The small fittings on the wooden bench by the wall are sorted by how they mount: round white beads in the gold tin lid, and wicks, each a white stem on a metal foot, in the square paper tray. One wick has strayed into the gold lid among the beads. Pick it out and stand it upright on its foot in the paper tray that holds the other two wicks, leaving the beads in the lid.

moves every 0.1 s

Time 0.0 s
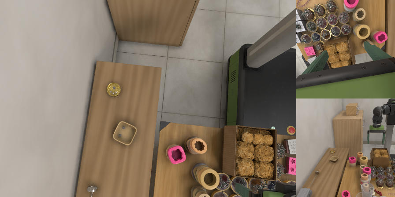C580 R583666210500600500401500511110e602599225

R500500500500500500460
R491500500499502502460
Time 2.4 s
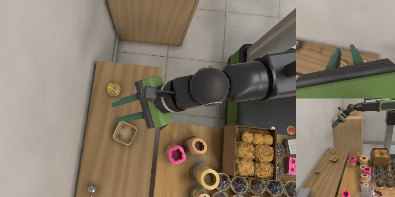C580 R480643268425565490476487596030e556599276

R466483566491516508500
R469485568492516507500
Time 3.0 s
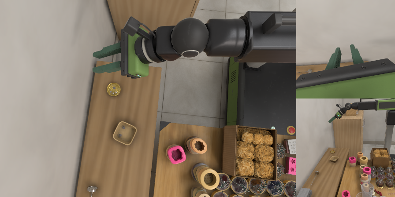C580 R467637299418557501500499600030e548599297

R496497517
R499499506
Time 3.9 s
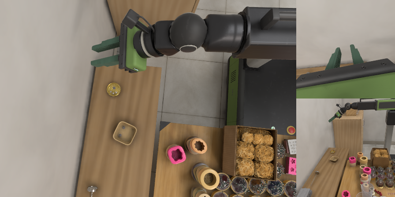C580 R467637302417556503503500600030e547599299

R500510500e500510500
R500515500e500515500
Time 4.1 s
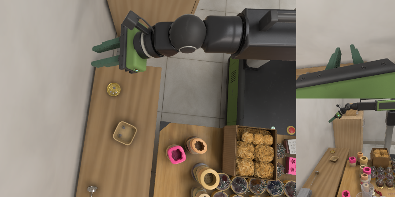C580 R467639302417556503503500600030e547600299

R500520500e500520500
R500525500e499524500
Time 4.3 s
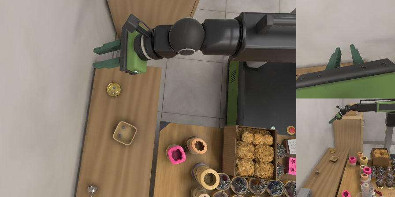C580 R467642302417556503503500600030e547604299

R500529500e499527500
R500533500e497528500
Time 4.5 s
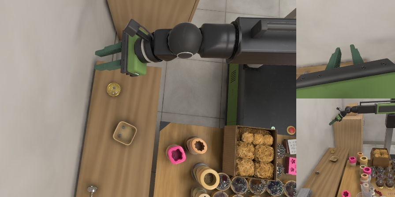C580 R467647302418557503503500600030e547608299

R500535500e497529500
R500534500e497529500
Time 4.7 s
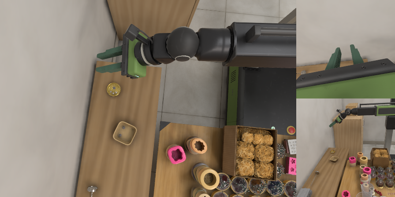C580 R467653302418557503503500600030e547613299

R500534500e498529500
R500532499e499528500
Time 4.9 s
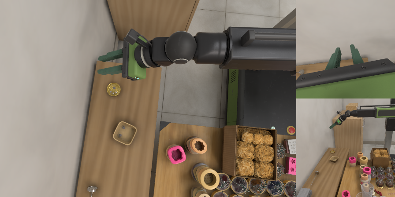C580 R467658302419558503503500600030e546618299

R500531499e499529500
R500532499e499529500
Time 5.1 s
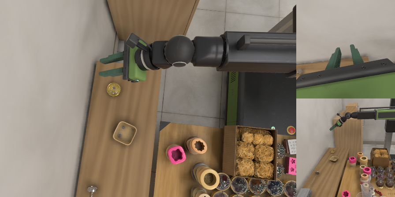C580 R467663302418558503503500600030e546623299

R500532500e499529500
R500532500e499529500
